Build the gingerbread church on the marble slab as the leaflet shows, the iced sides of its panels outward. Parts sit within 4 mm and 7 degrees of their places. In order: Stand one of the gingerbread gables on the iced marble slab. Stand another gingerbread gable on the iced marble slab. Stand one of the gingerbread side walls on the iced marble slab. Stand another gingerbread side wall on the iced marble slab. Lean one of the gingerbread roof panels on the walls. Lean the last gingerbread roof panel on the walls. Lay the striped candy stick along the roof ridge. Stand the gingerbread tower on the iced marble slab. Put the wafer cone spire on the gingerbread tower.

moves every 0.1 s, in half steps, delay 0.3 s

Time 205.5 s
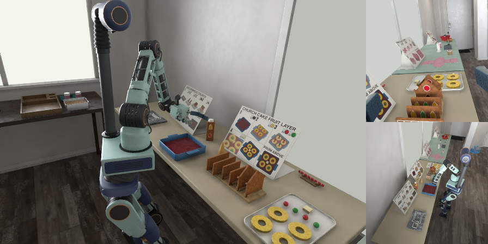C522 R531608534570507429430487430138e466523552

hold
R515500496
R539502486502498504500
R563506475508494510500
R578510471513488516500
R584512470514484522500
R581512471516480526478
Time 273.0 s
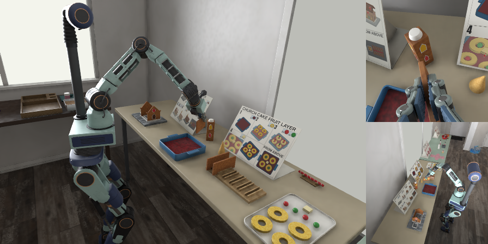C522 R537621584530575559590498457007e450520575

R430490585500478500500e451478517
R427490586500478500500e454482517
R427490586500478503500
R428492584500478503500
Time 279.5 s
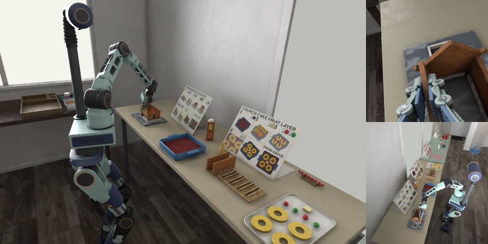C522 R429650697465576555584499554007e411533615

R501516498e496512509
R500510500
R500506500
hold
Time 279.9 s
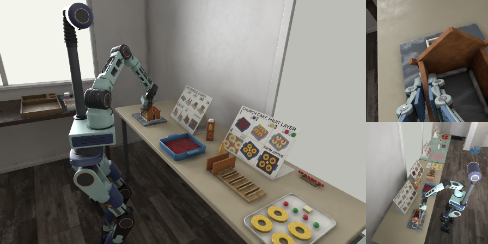C522 R429655697466576555584499554007e412536617

hold
R498502499500500500515
hold
hold
R500500500
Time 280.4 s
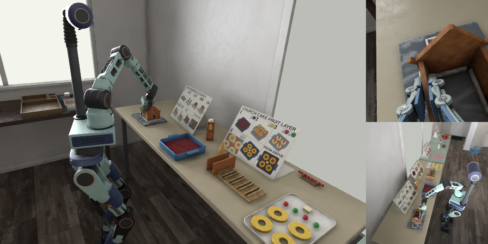C522 R429655697466576555584499554007e412536617

hold
hold
R502476497
R505452493
R507436490
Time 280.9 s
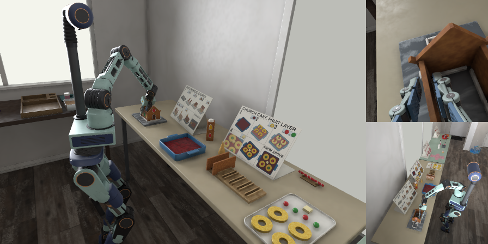C522 R428656697466576555584499554022e412536617

R510430485
R520418472
R531414456
R543420442
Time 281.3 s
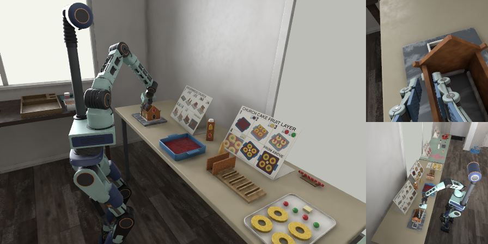C522 R430645695466576555584499554022e410528611

R551432431499500502503e507460451
R557446423
R562456419
R567466415
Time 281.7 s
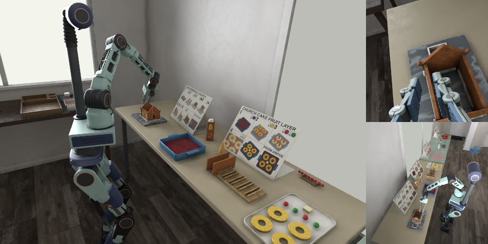C522 R437627684466576555584498554022e411517600

R567474412499502502503
R567480412500508500500
R570484412502512501500e519486469
R568490414503518500500e517488473
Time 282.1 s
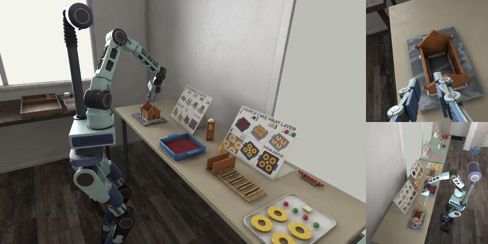C522 R451618667466576555585499553027e416512590

R567496415503524500500e516486467
R567498412506528499500e517488466
R568502411506530499503e518490468
R567504412504532498500e518494474
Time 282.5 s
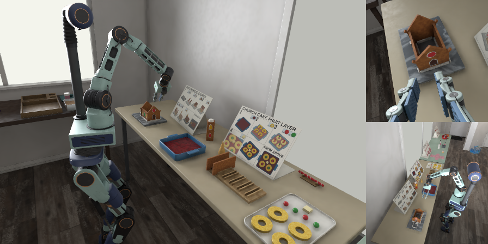C522 R466615648473575560590497543028e420508583

R567506412504532498500
R565510411506530499500
R565512411506530499500
R565514411504530498500
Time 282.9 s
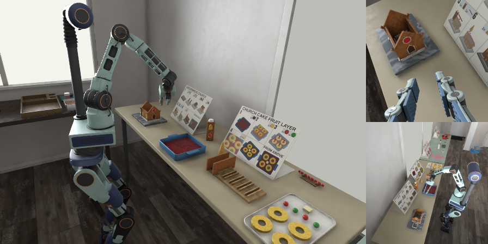C522 R481616629489572568598495521031e424507577

R563514410504532498500e536512491
R563516410506532499500e541518494
R562516412506530499500e546520491
R563518407504532498500e550522489
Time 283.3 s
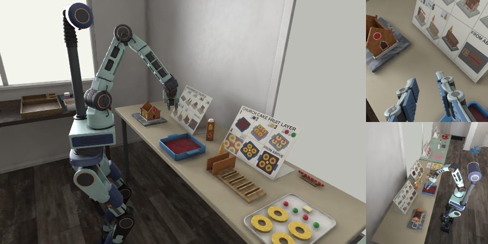C522 R496618609506569572600494498031e432509574

R562520409504532498500
R561522411506532499500
R562522409506532499500
R562522409504530498500e551532480
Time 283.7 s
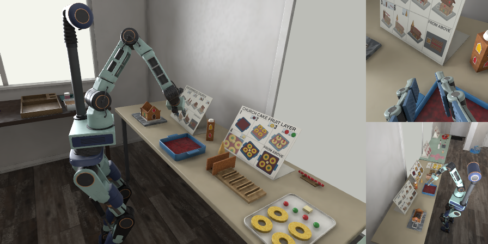C522 R510622589523566571596494474031e443514571

R559522409504530498500e551536480
R560524408504532498500e550536474
R560524408506532499500e548536470
R559524409506532499500
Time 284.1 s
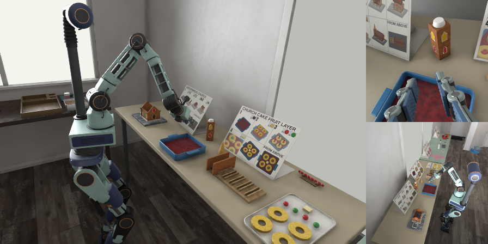C522 R524627569540563567588495453031e455521566

R562526409504532498500
R562528409505532496500
R559530409504530498500
R560530408503528500500
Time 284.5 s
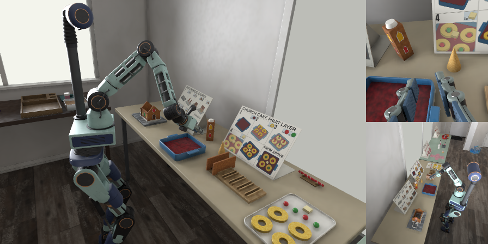C522 R537632549555560558574497433031e466529559

R560532412503522500500e538552463
R559534417501514498500
R559536424
R548534446498504499500
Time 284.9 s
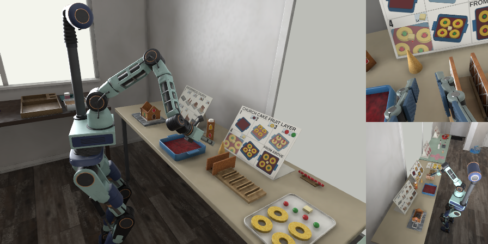C522 R551639529566558548559499419031e475540550

R534530470
R518516488
hold
hold
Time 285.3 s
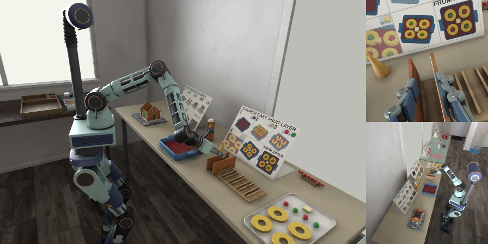C522 R562646515568557546556500417031e481551541

hold
R508512506
R519526511498500499489
R522534513
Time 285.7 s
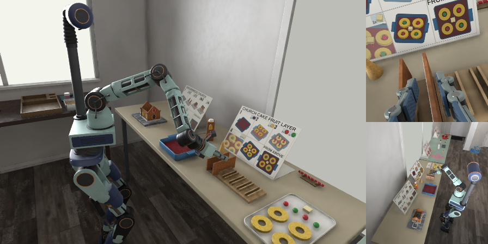C522 R563647514569557545555499417031e481552541

R522530513
R518524513
R515518510
R510510507
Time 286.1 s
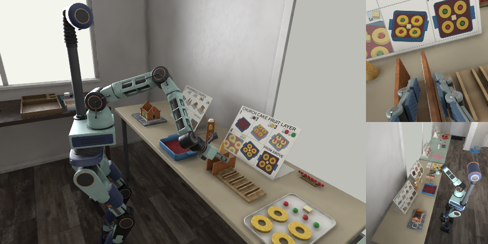C522 R567653517569557545555498417020e483557541

hold
hold
R500500500500502500480
R500500500
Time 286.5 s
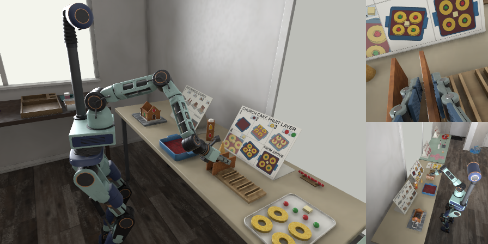C522 R570656519569557545555498417020e484559541

hold
hold
hold
hold
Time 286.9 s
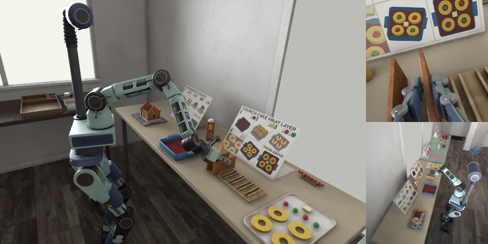C522 R570656519570557544554498416007e484559542

hold
hold
R500476500
R497452500
R491428509
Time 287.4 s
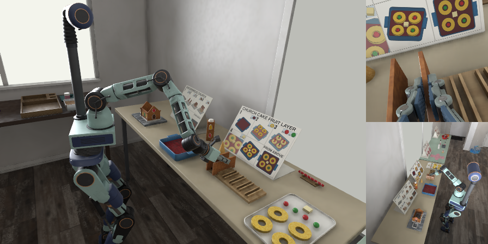C522 R570656519570557544554498416007e484559542

R482420519
R466420535
R451426551502496501500e458428546
R442436564502494501500
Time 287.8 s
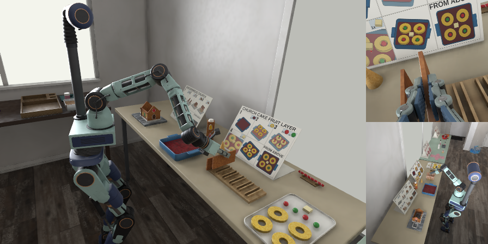C522 R568642520570557544554498416007e479548545

R436446570502490504500
R432454572503486510500
R431462574504480512500
R430468578504476515500
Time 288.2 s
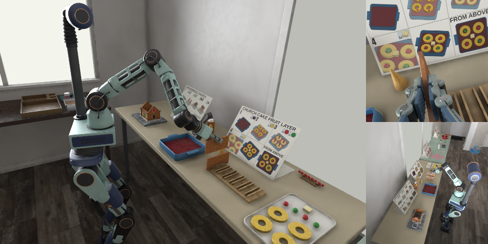C522 R556628533568557546557499418007e469532555

R429470577504474515500
R427472578504472515500e459468520
R429476580504472515500e462472522
R430480582503472517500
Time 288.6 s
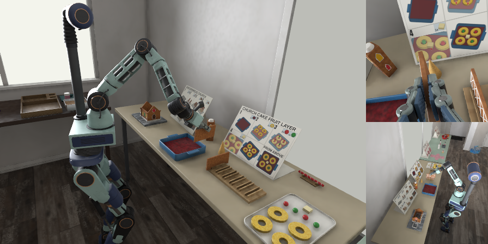C522 R540621549554562557569506428007e458521560

R431482581503474517500
R428486581506474516500
R428488584506474516500
R433490585504474515500e471488521
